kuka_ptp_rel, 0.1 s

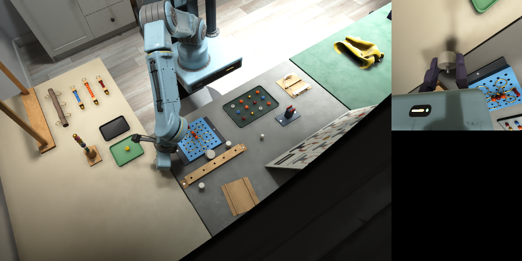R joints 48 43 19 85 -60 68 -93, 500 -405 52, -15 -33 -93, -90 43 -1, 32. Torso joints 403. Camera 955 -460 900, -48 22 -85, 52 85 -7

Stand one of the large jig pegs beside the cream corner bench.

PTP_REL {A1 -1.36, A2 -1.03, A3 -1.60, A4 3.49, A5 -6.78, A6 -3.09, A7 3.60}
GRIP(0.0)
SET_torso({t1 -1.4})
